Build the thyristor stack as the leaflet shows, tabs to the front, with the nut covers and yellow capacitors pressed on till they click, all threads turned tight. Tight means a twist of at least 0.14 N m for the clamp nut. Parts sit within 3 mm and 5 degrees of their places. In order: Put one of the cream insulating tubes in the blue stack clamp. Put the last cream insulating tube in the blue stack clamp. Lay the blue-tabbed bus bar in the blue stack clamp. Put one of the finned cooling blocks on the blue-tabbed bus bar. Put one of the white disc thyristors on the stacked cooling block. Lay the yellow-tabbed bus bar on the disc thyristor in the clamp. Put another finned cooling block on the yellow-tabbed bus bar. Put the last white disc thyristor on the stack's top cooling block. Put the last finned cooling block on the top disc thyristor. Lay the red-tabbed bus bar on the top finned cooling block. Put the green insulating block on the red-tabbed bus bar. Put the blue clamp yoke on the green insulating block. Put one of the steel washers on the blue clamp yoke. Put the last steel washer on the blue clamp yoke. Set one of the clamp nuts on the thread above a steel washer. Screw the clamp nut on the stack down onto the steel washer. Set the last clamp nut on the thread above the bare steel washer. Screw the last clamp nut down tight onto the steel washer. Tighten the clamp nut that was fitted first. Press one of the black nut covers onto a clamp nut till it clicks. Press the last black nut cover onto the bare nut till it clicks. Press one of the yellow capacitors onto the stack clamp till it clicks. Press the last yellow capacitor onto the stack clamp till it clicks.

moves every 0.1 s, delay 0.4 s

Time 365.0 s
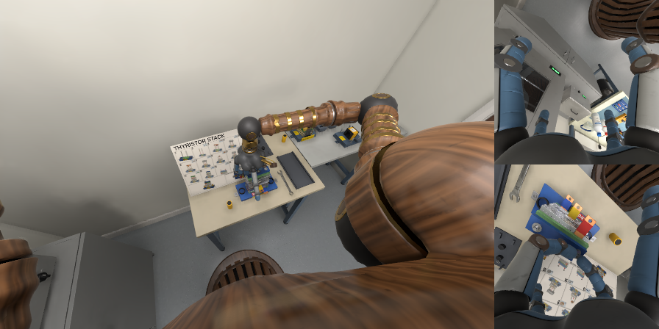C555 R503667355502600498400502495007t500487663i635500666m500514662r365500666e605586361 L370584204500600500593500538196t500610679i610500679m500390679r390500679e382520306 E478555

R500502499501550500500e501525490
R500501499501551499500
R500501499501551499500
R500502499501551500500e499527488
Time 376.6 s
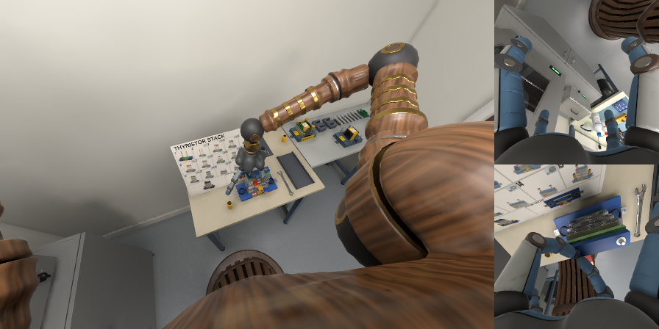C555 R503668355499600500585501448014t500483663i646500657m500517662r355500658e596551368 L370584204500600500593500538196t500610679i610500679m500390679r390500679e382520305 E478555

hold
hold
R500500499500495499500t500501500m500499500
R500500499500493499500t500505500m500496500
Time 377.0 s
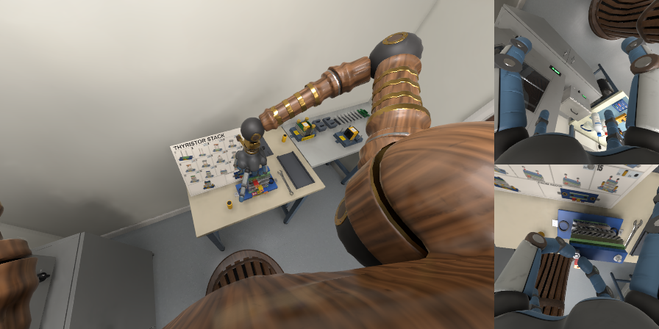C555 R503667355499600500597501474014t500483663i646500657m500517662r355500658e595547368 L370583204500600500593500538196t500610679i610500679m500390679r390500679e382519305 E478555

R500500499500512499500
R501500499500536499500t500505500m500495500
R501500499500548500500t500501499i499500501m500498498e505513500
R501500499500550500500t500504496i494500505m500492494r504500503
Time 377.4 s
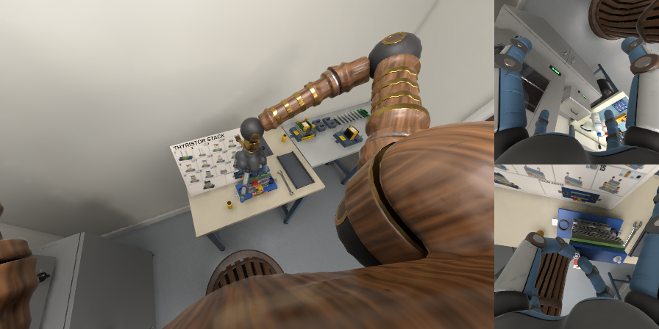C555 R503667355499600500598500479011t500485663i646500657m500516663r355500658e594547368 L370583204500600500593500538196t500610679i610500679m500390679r390500679e382519305 E478555

R501501499499550500500t500505495i493500506m500491493r506500505
R501501499499549500500t500503497i492500506m500495496r506500505e507517498
R501500499500549500500i492500506r505500504
R500500499500549500500t500504497i492500506m501494496r506500504
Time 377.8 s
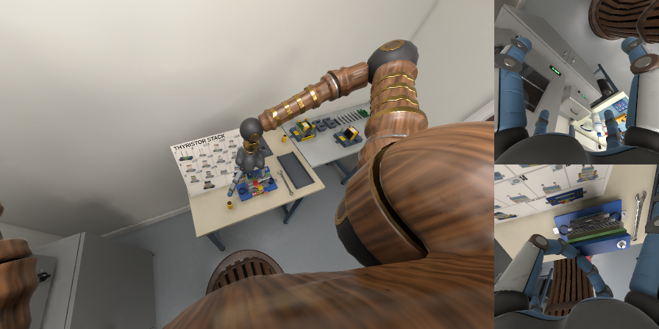C555 R503668355500600499567500425007t500487663i645500658m500514662r355500658e597553368 L370584204500600500593500538196t500610679i610500679m500390679r390500679e382520305 E478555

R500500499499549500500i494500505r506500504e508519497
R501500499499549500500i495500504r505500504
R501500499500549500500
R500500499500549500500t500505497i499500501m500492495r504500503e504517497
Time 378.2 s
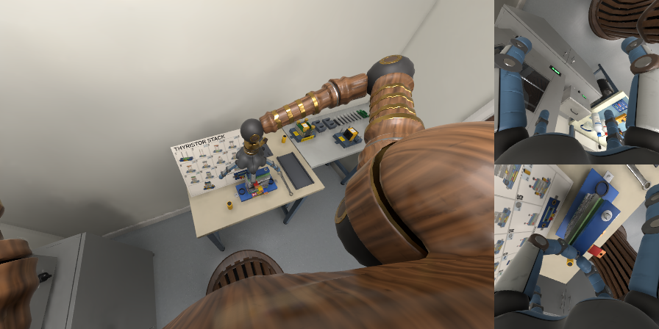C555 R503669355499600499498499400007t500487662i635500666m500514662r363500664e601561366 L370585204500600500593500538196t500610679i610500679m500390679r390500679e382520305 E478555

R500500499499549500500t500505496i499500500m500491494r507500504
R500500499499549500500t500506496m500490493r507500504
R500500499500549500500i499500500r506500504
R500500499500549500500t500507495i495500503m500489492r505500503e503521495
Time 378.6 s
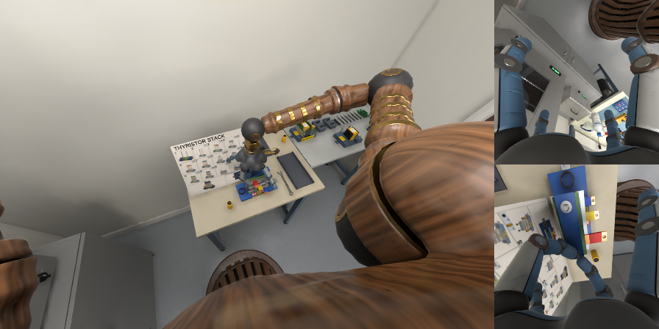C555 R503668355498600499430498428007t500487662i631500670m500514662r368500668e604568365 L370584204500600500593500538196t500610679i610500679m500390679r390500679e382520305 E478555

R500501499499549500500i493500504m501488492r505500503
R500501499499549500500t500508494i493500504m501488491r505500502e502521495
R500501499500549500500i494500503m501487490r505500502
R500501499500549500500t500509494i494500503r504500502
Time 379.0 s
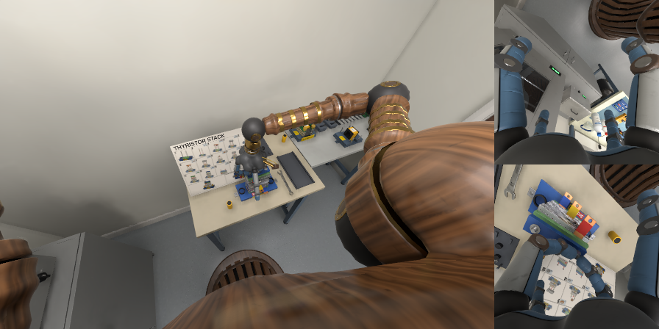C555 R503668355497600500400497495006t500487662i629500670m499514662r375500672e607577362 L370584204500600500593500538196t500610679i610500679m500390679r390500679e382520305 E478555

R500501499499549500500e501525493
R501501500499550500500i496500502r503500502
R501501500499550500500e499525492
R501501499500549500500
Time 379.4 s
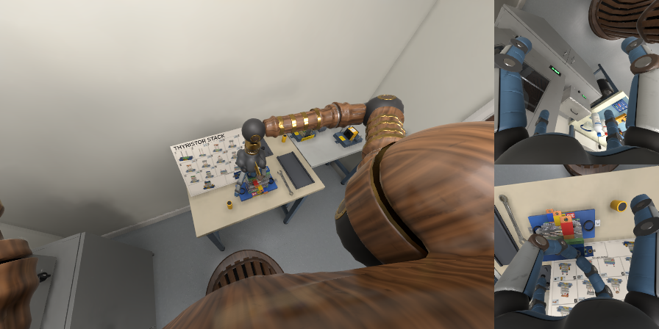C555 R503668355497600501423498564006t500487662i620500675m499514662r381500675e609587359 L370584204500600500593500538196t500610679i610500679m500390679r390500679e382520306 E478555

R501501499500549500500e497525492
R501501499499549500500
R501501499499550500500
R501501499500551500500e494528489
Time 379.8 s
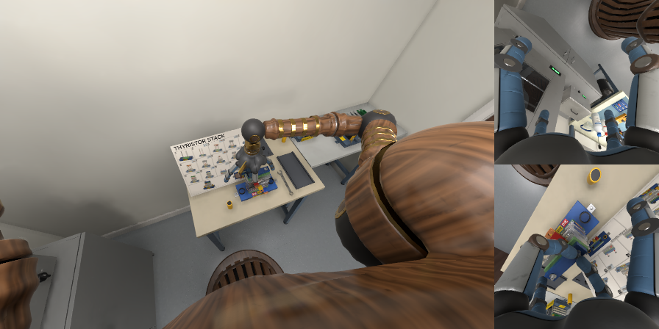C555 R503668355498600501488499599006t500487662i617500677m499514662r384500677e609598356 L370584204500600500593500538196t500610679i610500679m500390679r390500679e382520306 E478555

R501501499500539499500
R501501499500519499500
hold
hold
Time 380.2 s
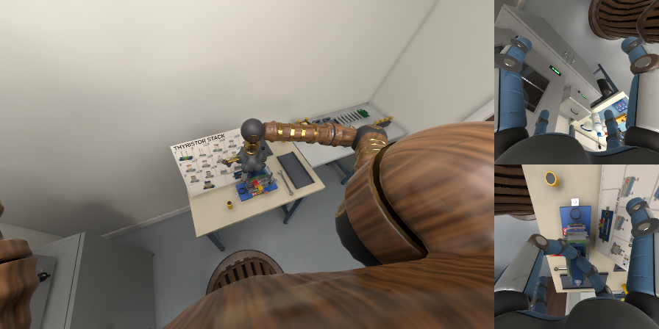C555 R503668355499600501560500580006t500487662i617500677m499514662r384500677e608609351 L370584204500600500593500538196t500610679i610500679m500390679r390500679e382520306 E478555

R501500499t500507495i499500500m501490493
R501500499500495500500t500502499m500496498
R501500499500477500500t500499500i501500500m500501500
R501500499500458500500t500498500i501500500e503475511
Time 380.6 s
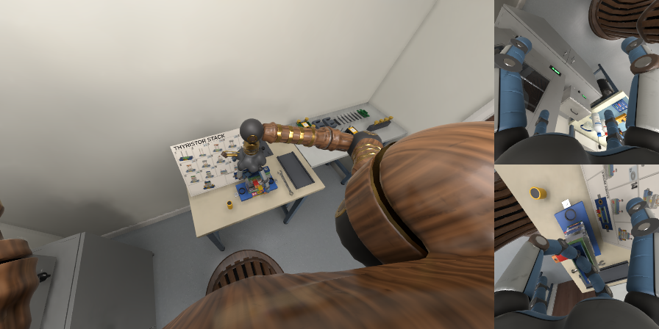C555 R503668355500600501573500569006t500487662i617500677m499514662r384500677e607612350 L370584204500600500593500538196t500610679i610500679m500390679r390500679e382520306 E478555

R501500499500450500500t500498500m500503500
R501500499500450500500t500498500e502470512
R501500499500451500500
R500499500500451500500t500499500m500501500
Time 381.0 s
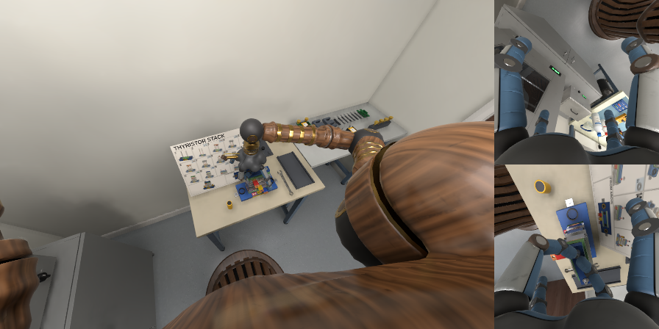C555 R503668355500600501547500588008t500486662i617500677m499514662r384500677e607607353 L370584204500600500593500538196t500610679i610500679m500390679r390500679e382520306 E478555

R500499499500450500500e498475510
R500499499500451500500t500499500i513500493m501500500r486500493
R501499499501451500500i517500490r481500489e497473509
R501499499501451499500i522500486m501500501r478500486
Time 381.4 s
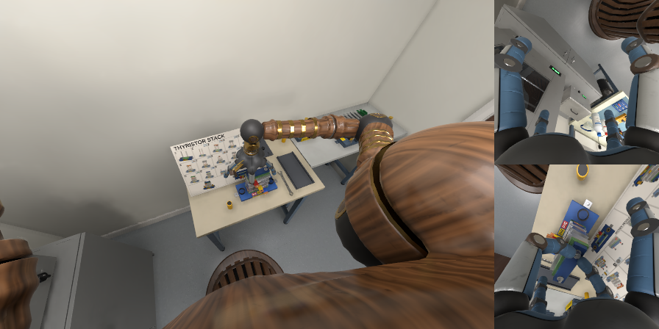C555 R503668355499600501473499596012t500484662i617500677m499516662r384500677e608595357 L370584204500600500593500538196t500610679i610500679m500390679r390500679e382520305 E478555

R500498499500451499500i516500489r485500489
R500499499500451500500t500499500i511500491r489500491
R500499499500451500500i506500495r493500495e496478506
R501499499500451499500i504500496
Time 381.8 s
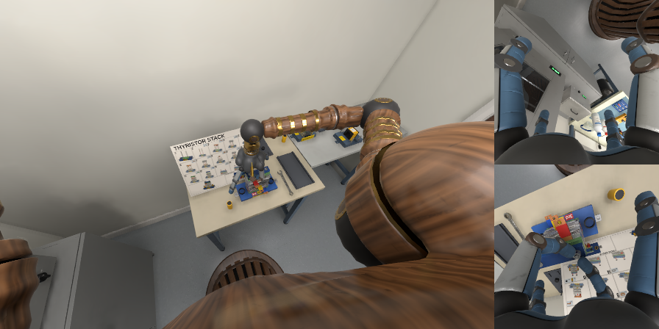C555 R503668355499600502415499552013t500483662i634500667m500517662r366500667e607583361 L370584204500600500593500538196t500610679i610500679m500390679r390500679e382520305 E478555

R501499499500451499500r498500498
R500500499500451500500r499500499e494480505
R500500499500451500500i504500496
R500499499500451500500i503500497
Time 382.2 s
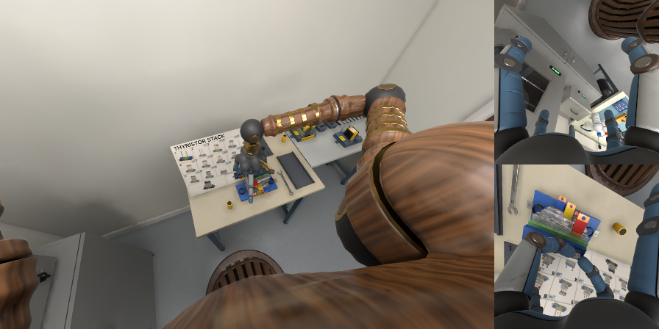C555 R503668355500600501402500480014t500483662i643500660m500517663r355500658e605574364 L370584204500600500593500538196t500610679i610500679m500390679r390500679e382520305 E478555

R501499499501451500500e492479504
R501499499501451500500
R500499499500451499500i503500497
R500499499500451499500
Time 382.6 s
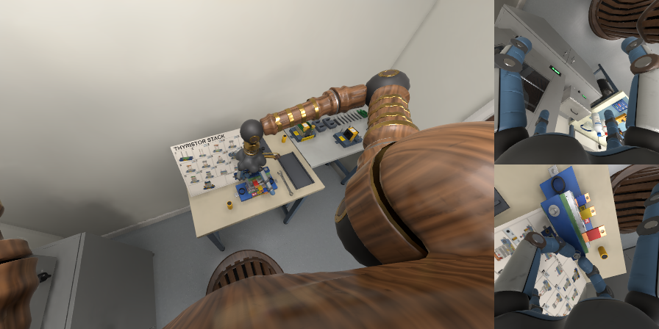C555 R503669355499600501442500419014t500483662i642500661m500517663r354500657e602566366 L370584204500600500593500538196t500610679i610500679m500390679r390500679e382520305 E478555

R500499499500451500500i503500497e491482503
R501499499500451500500i503500497
R501499499501451500500i503500497
R500499499501451500500i503500497
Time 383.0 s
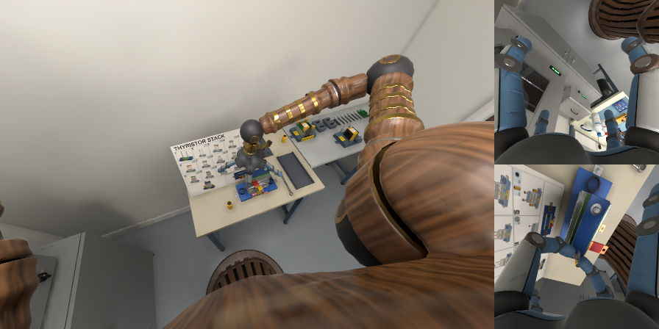C555 R503669355500600501513501401014t500483662i641500662m500517663r354500657e598557367 L370584204500600500593500538196t500610679i610500679m500390679r390500679e382520305 E478555

R500499499500451499500i503500497
R501500499500451499500i503500497e489484502
R501499500500463500500
R500499499500482500500i505500496
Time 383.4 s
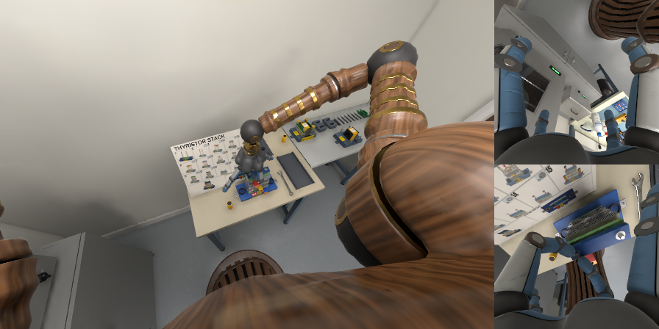C555 R503668355499600501577501436014t500483662i639500664m500517663r354500657e595550368 L370584204500600500593500538196t500610679i610500679m500390679r390500679e382520305 E478555

Ri506500495
hold
Ri505500496
Rt500505500i506500494m500495500
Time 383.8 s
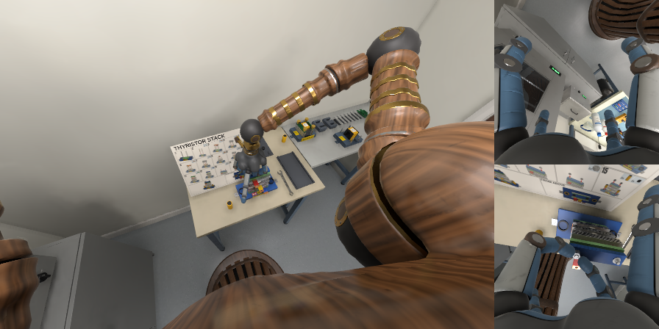C555 R503668355500600501599501485014t500483662i637500665m500517663r354500657e592544369 L370584204500600500593500538196t500610679i610500679m500390679r390500679e382520305 E478555

R501500499499501500500
R501500499499512500500m500495500
R501500499499531500500t500501499m500497498
R501501499500545500500t500503497i498500502m500495495r504500503e505513500
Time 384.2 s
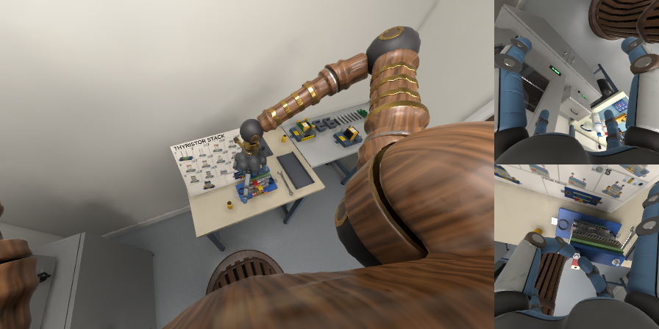C555 R503668355500600501599501484012t500484663i642500661m500516663r354500657e592544369 L370584204500600500593500538196t500610679i610500679m500390679r390500679e382520305 E478555

R500501499500549501500i497500503r505500504
R500500499500549501500t500504498i496500504m499494497r505500504
R501500499500548501500i494500505m499494497r504500503e507516498
R501500499500547500500i493500505r504500503
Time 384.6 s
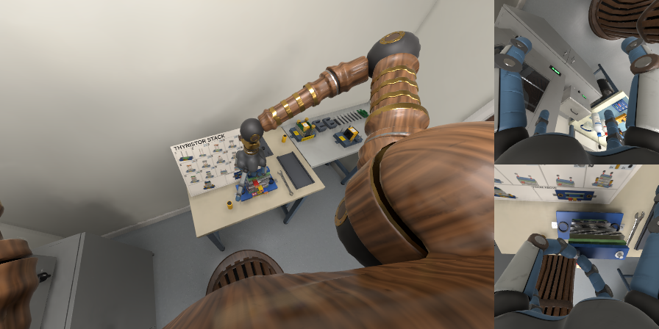C555 R504668355500600500585500447007t500486662i645500658m501513663r355500658e594548368 L370584204500600500593500538196t500610679i610500679m500390679r390500679e382520305 E478555

R500500499500547500500
R500501499500547500500
R500501499500547501500i499500501r502500502e505517498
R500500499500547501500
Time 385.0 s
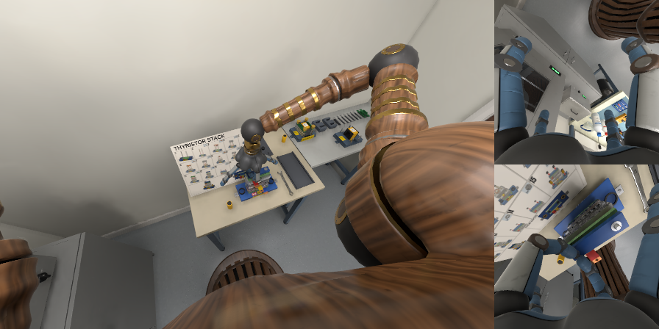C555 R503668355499600500527501404007t500487662i639500664m500513663r361500663e598554367 L370584204500600500593500538196t500610679i610500679m500390679r390500679e382520305 E478555

R501501499500547500500i499500501r503500502
R500501499500548500500
R500501499500549501500e505522496
R500501499500549501500
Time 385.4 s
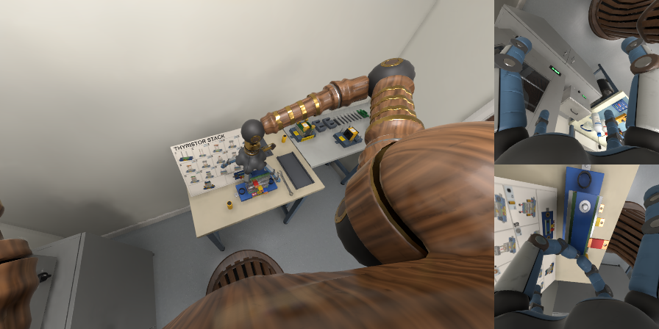C555 R503669355498600501457500410007t500487662i636500665m500513663r363500664e602563366 L370585204500600500593500538196t500610679i610500679m500390679r390500679e382520306 E478555

R501501499500549501500e503521496
R500501499500549500500
R500501499499549500500
R500501499500549501500
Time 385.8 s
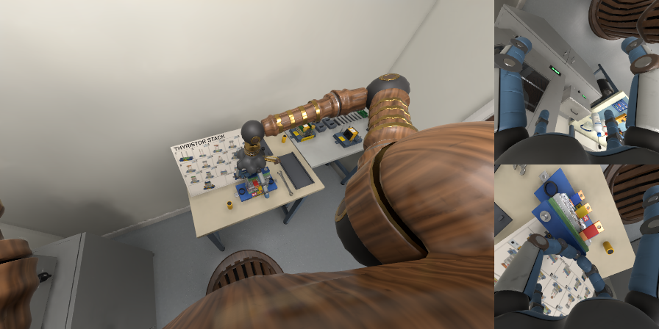C555 R503669355498600502407499462007t500487662i635500666m500513663r366500666e605572364 L370585204500600500593500538196t500610679i610500679m500390679r390500679e382520306 E478555

R501501499500549501500e502523494
R501501499500549500500
R500501499500549500500
R500501499500549501500e500526492
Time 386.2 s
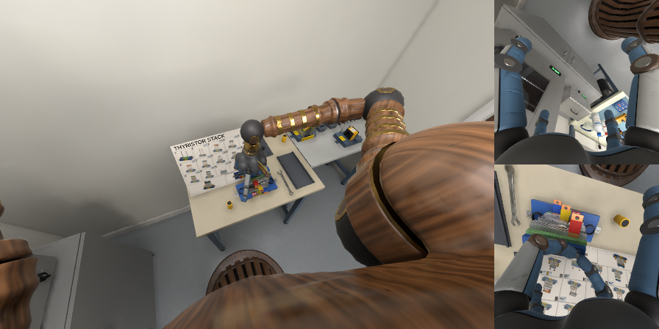C555 R503668355499600502406498535007t500487662i635500666m500513663r365500666e607582362 L370584204500600500593500538196t500610679i610500679m500390679r390500679e382520306 E478555

R501501499500549501500
R501501499500549500500
R501501499500550500500e497528491
R501501499500551500500
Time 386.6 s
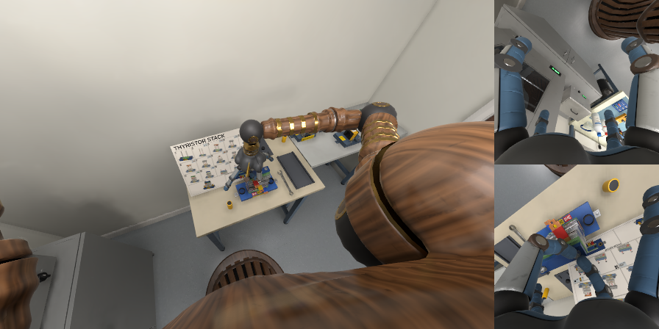C555 R503668355500600502456498590007t500487662i635500666m500513663r365500666e607592359 L370584204500600500593500538196t500610679i610500679m500390679r390500679e382520306 E478555

R501501499500551501500e497528488
R501501499500550501500
R501501499500534500500
R501501499500513500500
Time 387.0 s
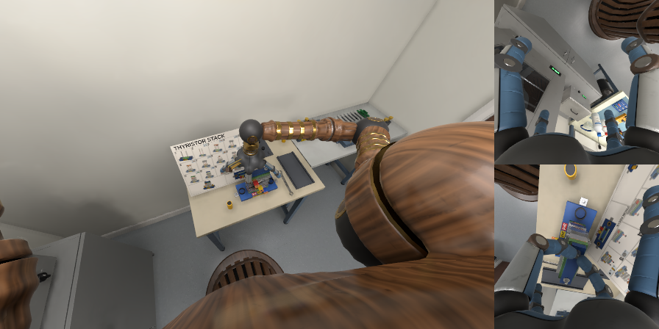C555 R503668355501600501530499595007t500487662i635500666m501513663r365500666e607605354 L370584204500600500593500538196t500610679i610500679m500390679r390500679e382520306 E478555

hold
hold
Rt500502499m499496498e499492505
R501500499500496500500t500501500m500499500e500485508
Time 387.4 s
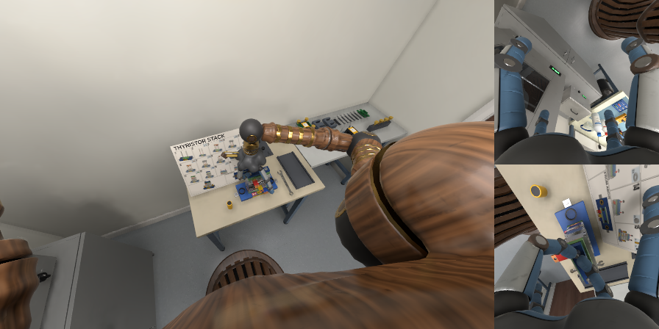C555 R503668355500600500572500569007t500487662i635500666m501513663r365500666e606613350 L370584204500600500593500538196t500610679i610500679m500390679r390500679e382520306 E478555

R501500499500478499500t500499500m500501500e501478511
R501500499500458499500t500498500m500502500
R501500499500450500500t500497500m500503500e501472512
R500500498499450500500
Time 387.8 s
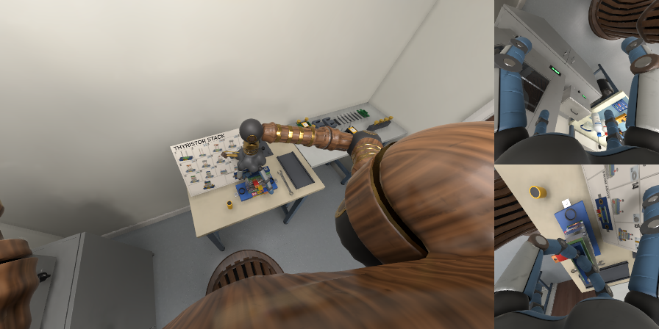C555 R503668355500600501571499570007t500487663i635500666m500513663r365500666e606610352 L370584204500600500593500538196t500610679i610500679m500390679r390500679e382520306 E478555

R500499499499450500500t500498500m500502500e500473511
R500499499499451500500t500499500
R501499499500451500500i502500499r498500499e498474509
R500499499500451500500i506500495r493500496
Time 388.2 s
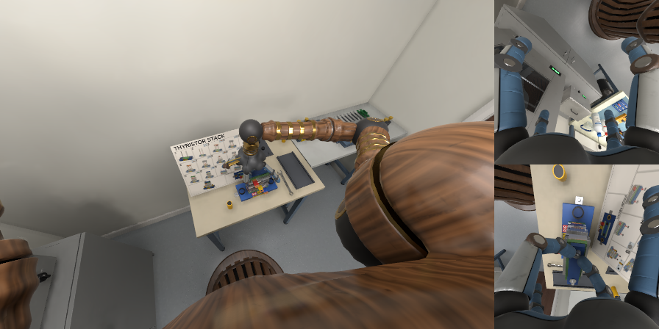C555 R503668355501600501511499599013t500484663i635500666m500516663r365500666e607599356 L370584204500600500593500538196t500610679i610500679m500390679r390500679e382520305 E478555

R500499499499451500500i508500494r492500494
R500499499499451499500i507500494r493500495e495475509
R501499499500451499500i505500496r496500496
R501499499500451500500r497500497
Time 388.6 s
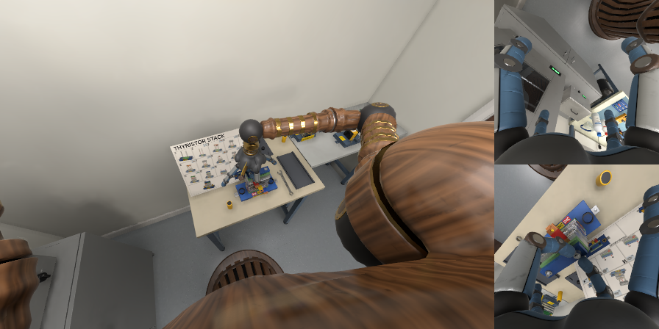C555 R503668355501600501440499580015t500483663i637500665m500517663r362500664e606587360 L370584204500600500593500538196t500610679i610500679m500390679r390500679e382520305 E478555

R500499499499451500500i502500498r495500496e495478506
R500499499499451500500r497500497
R500499499500451500500
R501500499500451499500r495500496e493479506
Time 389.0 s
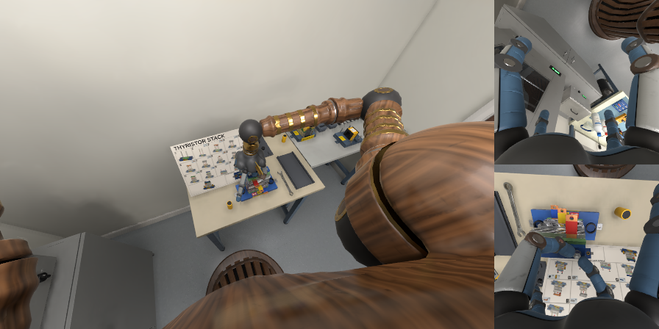C555 R503668355501600501402500517015t500483663i645500658m500517663r359500662e605577363 L370584204500600500593500538196t500610679i610500679m500390679r390500679e382520305 E478555

R501500499500451499500r497500497
R500499499500451500500
R500498499500451500500r495500496e493481504
R501499499499451499500r495500496
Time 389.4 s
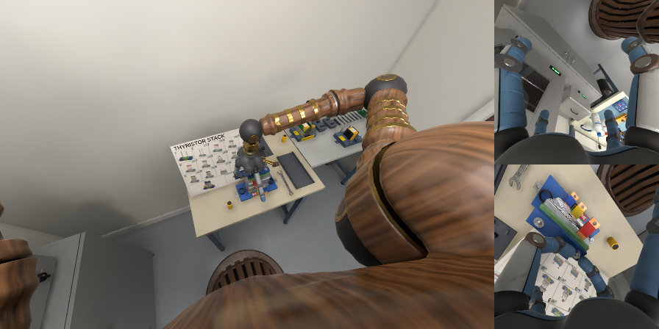C555 R503668355501600501416501446015t500483663i646500657m500517663r359500662e602567366 L370583204500600500593500538196t500610679i610500679m500390679r390500679e382519305 E478555

R500499500500451499500
R500501499500451500500r497500497
R501499499500451500500e491482502
R501499499499451500500
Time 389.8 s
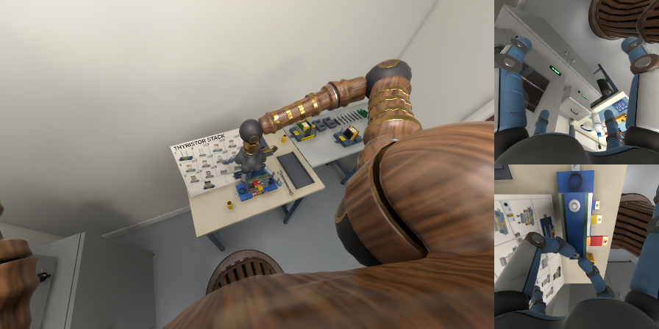C555 R503669355501600501476501403015t500483663i646500657m500517663r357500661e599561367 L370585204500600500593500538196t500610679i610500679m500390679r390500679e381520305 E478555

R500498499499451500500
R500498499500452500500
R501500498500452500500e490484502
R501500499500451499500
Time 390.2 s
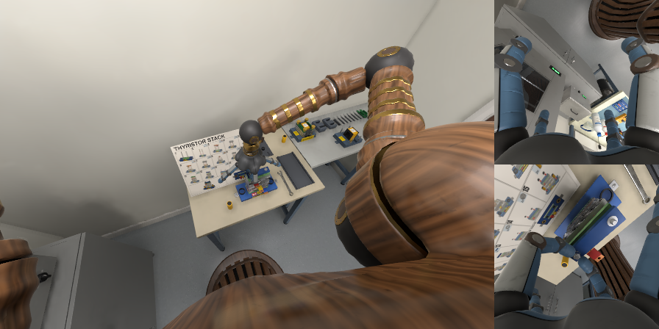C555 R503668355501600501548500413015t500483663i646500657m500517663r355500658e595552368 L370584204500600500593500538196t500610679i610500679m500390679r390500679e382520305 E478555

R500499500500462499500
R500499499500482500500
R501499499
hold
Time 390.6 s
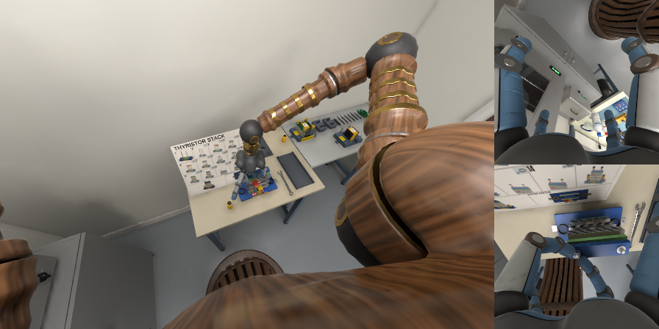C555 R503669355501600501595500469015t500483663i646500657m500517663r354500658e591545369 L370584204500600500593500538196t500610679i610500679m500390679r390500679e382520305 E478555

hold
hold
R500500499499501500500t500503500m500497499
R500500499499505501500t500505500m500494499
